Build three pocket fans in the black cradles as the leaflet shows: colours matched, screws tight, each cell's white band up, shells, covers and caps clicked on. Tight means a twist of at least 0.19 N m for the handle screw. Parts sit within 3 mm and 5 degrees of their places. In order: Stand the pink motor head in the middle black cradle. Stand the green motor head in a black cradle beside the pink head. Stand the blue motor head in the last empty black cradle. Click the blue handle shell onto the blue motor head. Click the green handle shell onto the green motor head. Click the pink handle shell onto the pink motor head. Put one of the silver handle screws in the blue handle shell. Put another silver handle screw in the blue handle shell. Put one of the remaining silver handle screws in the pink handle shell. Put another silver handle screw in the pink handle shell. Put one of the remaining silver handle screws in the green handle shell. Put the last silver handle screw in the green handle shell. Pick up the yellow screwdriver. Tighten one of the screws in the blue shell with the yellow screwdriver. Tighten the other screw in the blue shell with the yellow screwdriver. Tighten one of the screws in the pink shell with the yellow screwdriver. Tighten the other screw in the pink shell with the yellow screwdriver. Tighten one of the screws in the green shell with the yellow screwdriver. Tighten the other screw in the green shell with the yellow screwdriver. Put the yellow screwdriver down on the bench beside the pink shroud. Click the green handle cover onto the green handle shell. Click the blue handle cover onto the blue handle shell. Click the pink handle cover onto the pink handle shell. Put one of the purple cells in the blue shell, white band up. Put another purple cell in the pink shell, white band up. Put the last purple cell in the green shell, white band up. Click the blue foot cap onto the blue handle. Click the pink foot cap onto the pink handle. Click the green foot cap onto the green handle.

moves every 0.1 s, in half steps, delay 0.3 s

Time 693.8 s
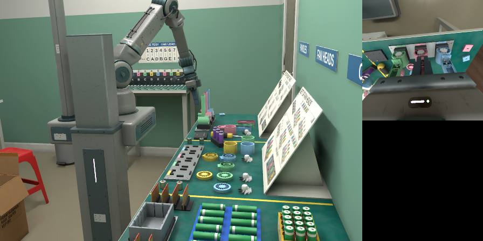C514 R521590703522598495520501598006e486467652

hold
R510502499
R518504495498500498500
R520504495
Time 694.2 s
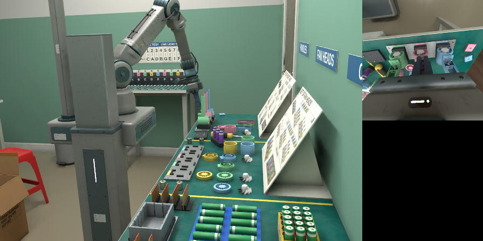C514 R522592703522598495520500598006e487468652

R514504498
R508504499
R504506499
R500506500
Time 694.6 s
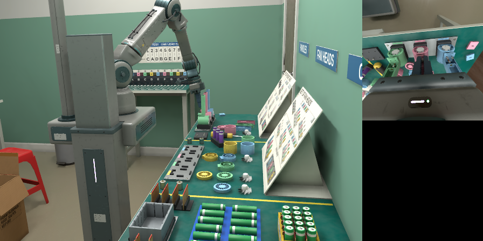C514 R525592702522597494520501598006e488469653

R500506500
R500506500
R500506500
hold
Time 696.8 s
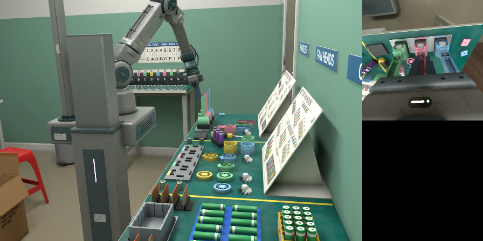C514 R523576702523597495519501598016e482460645

R498470383
R497488377
R497498375498498500500
R497506377
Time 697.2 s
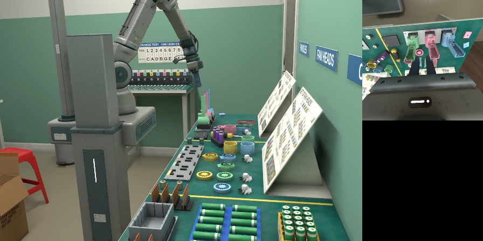C514 R522562685522597495518501598016e473449630

R495524381500498500500
R497548393
R499578419
R499602448498498500500
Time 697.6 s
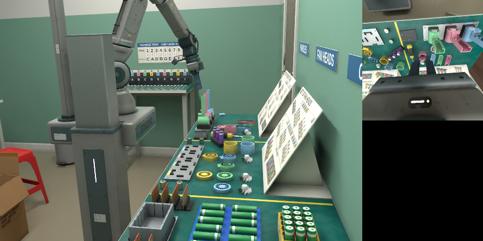C514 R521564659522597496517501599016e464443619

R499614476
R501612492
R502600500
R502586502
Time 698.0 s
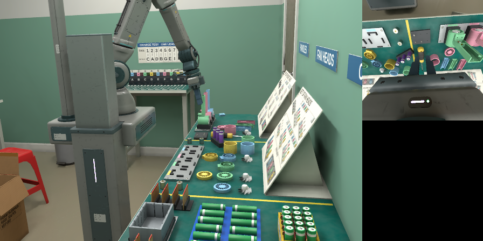C514 R521583646522598496515501599016e475449623

R502568502
R506552499e485556621
R506528499e483538577
Re490514532
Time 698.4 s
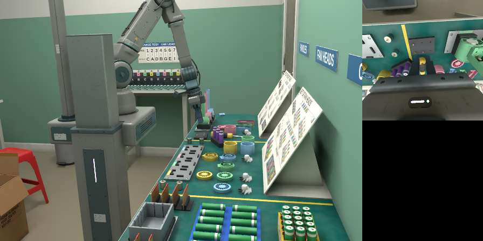C514 R521602646521598495515501599016e482461647

hold
hold
R502514500500498500500
R506524499
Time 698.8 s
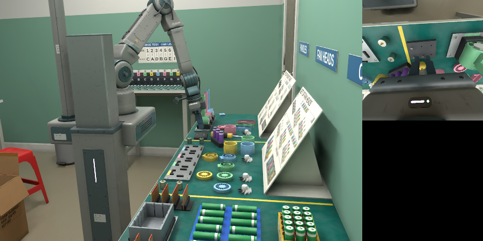C514 R522605646522597495516501599016e480465656

R508528499
R506524499
R504520497
R502514500
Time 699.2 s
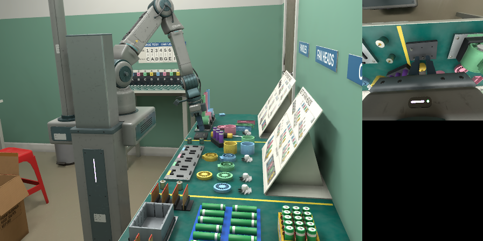C514 R523609646522597495515501599016e480470662

R502508500
hold
hold
hold
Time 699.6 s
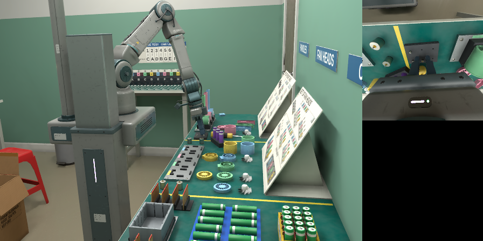C514 R523613646522597496515501599016e481474666

R500500500500500500484
hold
hold
hold
R500490500502502498500
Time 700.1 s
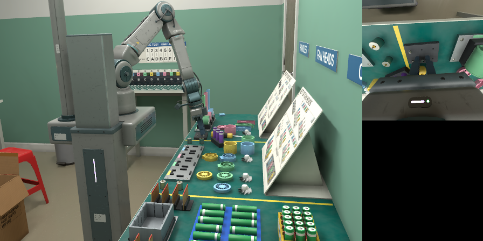C514 R523613646522597496515501599006e481474666

R500470502504502497500
R499448510508504497500
R499430518513506494500
R500414526517508490500
R499400535520510487500
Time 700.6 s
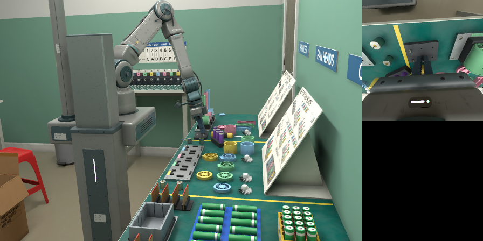C514 R523609646523597497516499599006e479469662

R499392538522510485500
R499390538520508485500
R498392543518506485500
R499390549518504485500e445450385
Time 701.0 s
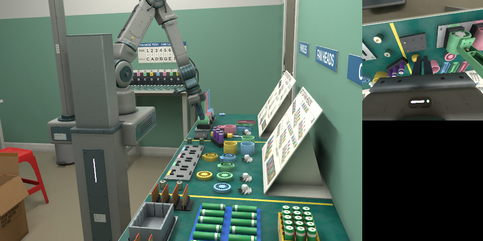C514 R523590652531595508522485596006e466452646

R497400561514500486500e456466405
R493414580509496489500
R490450598503492495500
R485494607497490505500
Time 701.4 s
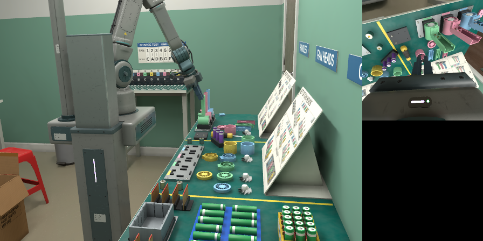C514 R523567662542589519523470593006e455441624

R484536601490490512500
R484568589486492516500
R486586573484496518500
R488592558484498518500
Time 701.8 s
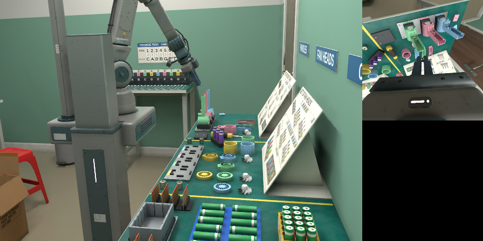C514 R520560682542588521517470594006e458443628

R494588543488500516500
R499578535492500513500
R509566521495502509500
R519554507
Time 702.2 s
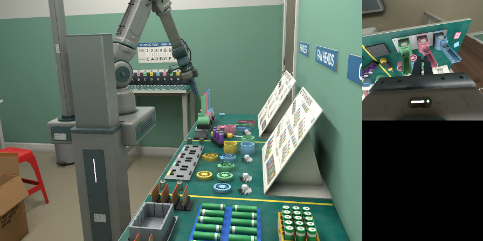C514 R518578696529595511518483597006e474454643

R520536499
hold
hold
hold
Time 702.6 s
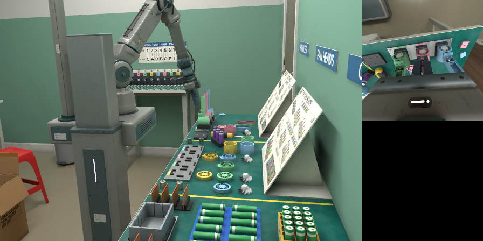C514 R520591700524597508520487597006e482463650

hold
R510502497
R517504494
R519504493500498500500
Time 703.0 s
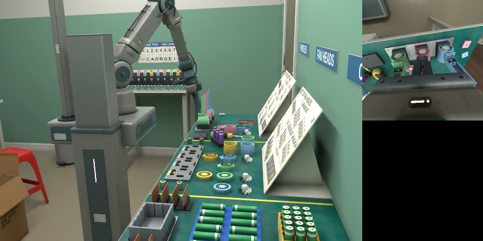C514 R521592700525597508520487597006e482463651

R516504496
R510504499
R504506499
R500508500
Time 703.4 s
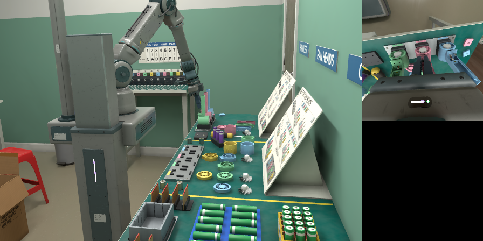C514 R524592698525597508519487597006e484464650

hold
R500506500
hold
R500504500
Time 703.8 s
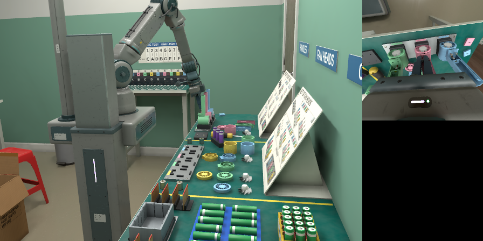C514 R525594698525597508519487597006e484465650

R500504500
hold
hold
hold
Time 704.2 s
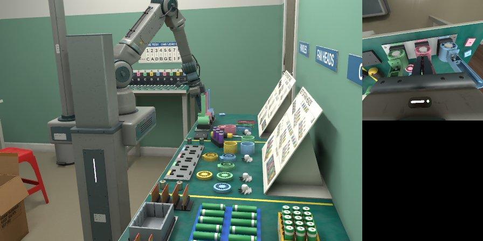C514 R525594699525596509519486597006e484465651

R498502500498500500510
R500502500498500500507
R500500502500500500500
hold
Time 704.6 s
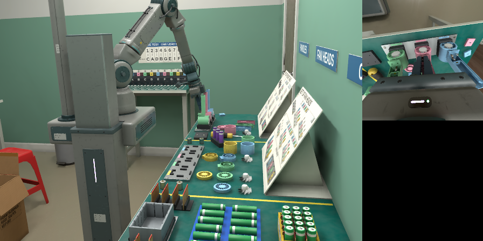C514 R525595698525597508519487597016e485465651

hold
hold
R490480501500502500500
R484458502500504500503
R484430502500512502503
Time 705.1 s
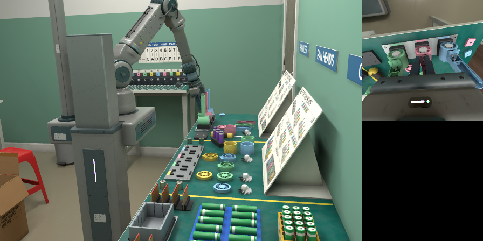C514 R525595698525597508519487597013e484465651

R490412499501522506500
R495400491501530508500
R495400478499536510500
R493418450499542510500
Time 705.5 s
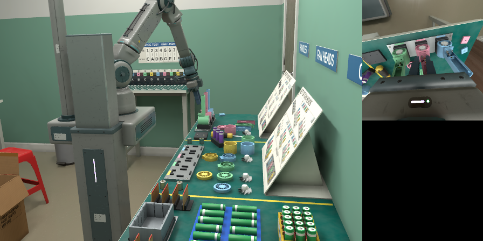C514 R522582699524597506527487595016e480458644

R493440424499546510500
R493464406499548510500
R492482400497550510500
R492494398495550509500
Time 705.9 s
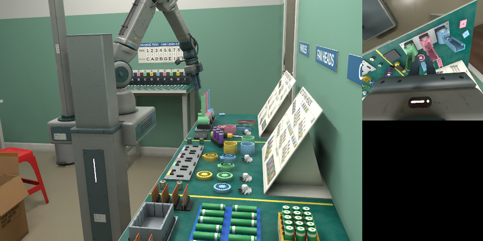C514 R521564689519598500554490583016e472450633

R492500398495550507500
R490508398495550507500
R490518400493550505500
R493536408493550505500
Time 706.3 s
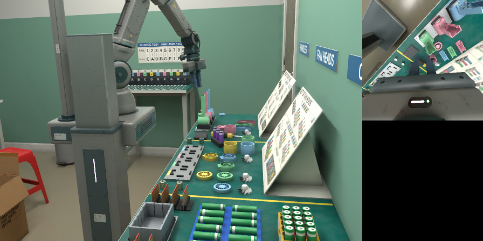C514 R519562668511599493581495559016e466445626

R493554420492550503500
R494578442492548501500
R495594464490544501500
R497602482490540501500
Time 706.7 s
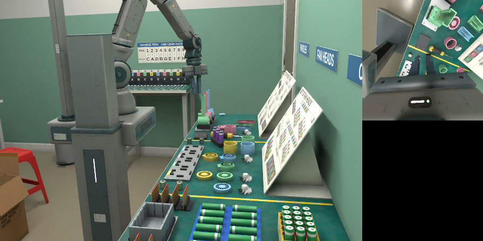C514 R517569649504599486597500526016e467445623

R499600492492536501500e574556552
R497592496494530499500e564556550
R497582496496522499500
R497568496498512498500
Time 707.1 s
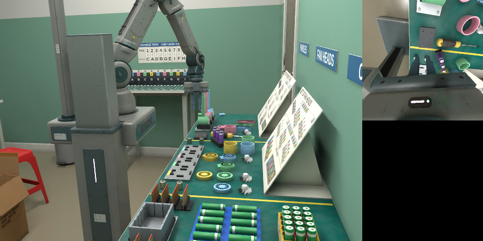C514 R516589644498598479600501496016e482455633

R499554494
R499530496500502500500
hold
R500500500
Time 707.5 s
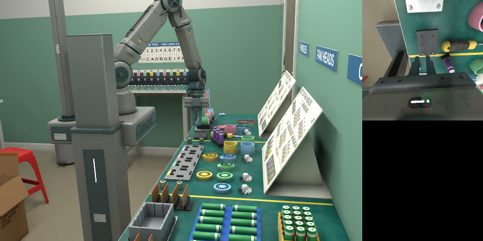C514 R516604643496597477599500485016e491465641

hold
R500502500
R500512498
R501524494
R501528494
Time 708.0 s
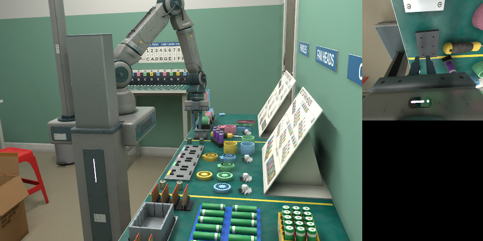C514 R516606643496597477599500485016e492466642

R499526494
R499520496
R499514496
R500508498
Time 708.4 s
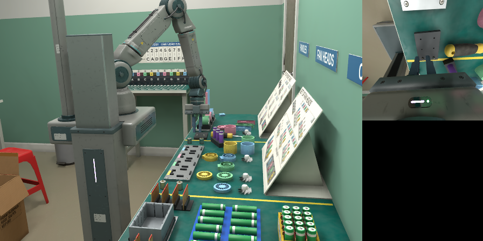C514 R516611642496597477599501485016e494469644

hold
hold
hold
R500500500500500500484
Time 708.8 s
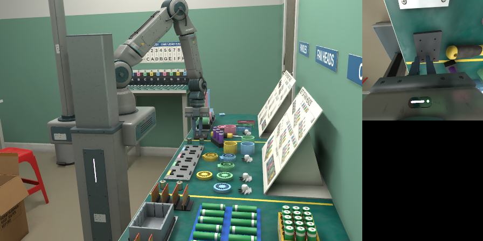C514 R516613641496597477599501485016e496471645

hold
hold
hold
R500490502500498500500
R501472504500496500500
